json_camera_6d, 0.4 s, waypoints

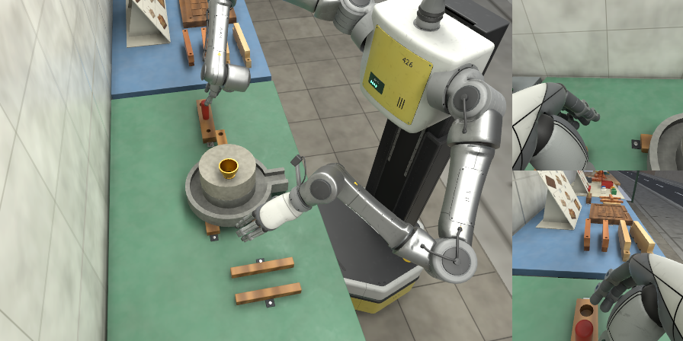R -166 -259 1536, -50 53 69, 9 -76 65, 47, tips 13 19 134, 25 82 136, 6 82 135, -11 83 132. L 5 124 1173, -29 27 92, 80 -46 39, 104, tips 9 10 133, 24 -108 136, 7 -113 136, -11 -113 131. Base. Camera 1143, 1 -65 -76
{"right": {"position": [-0.166, -0.259, 1.536], "rotation": [-0.861, -0.385, -0.332, 0.089, -0.758, 0.646], "gripper": 0.047, "thumb": [0.013, 0.019, 0.134], "index": [0.025, 0.082, 0.136], "middle": [0.006, 0.082, 0.135], "ring": [-0.011, 0.083, 0.132]}, "left": {"position": [0.005, 0.124, 1.173], "rotation": [-0.526, -0.847, 0.082, 0.799, -0.458, 0.391], "gripper": 0.104, "thumb": [0.009, 0.010, 0.133], "index": [0.024, -0.108, 0.136], "middle": [0.007, -0.113, 0.136], "ring": [-0.011, -0.113, 0.131]}, "base": [0.000, 0.000, 0.000]}

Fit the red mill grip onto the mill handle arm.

{"right": {"position": [-0.180, -0.226, 1.585], "rotation": [-0.861, -0.394, -0.323, 0.105, -0.757, 0.645], "gripper": 0.047, "thumb": [0.013, 0.019, 0.134], "index": [0.025, 0.082, 0.136], "middle": [0.006, 0.081, 0.135], "ring": [-0.011, 0.082, 0.132]}, "left": {"position": [0.004, 0.125, 1.173], "rotation": [-0.526, -0.847, 0.082, 0.799, -0.458, 0.390], "gripper": 0.104, "thumb": [0.008, 0.010, 0.133], "index": [0.025, -0.112, 0.135], "middle": [0.007, -0.112, 0.136], "ring": [-0.011, -0.113, 0.131]}, "base": [0.000, 0.000, 0.000]}
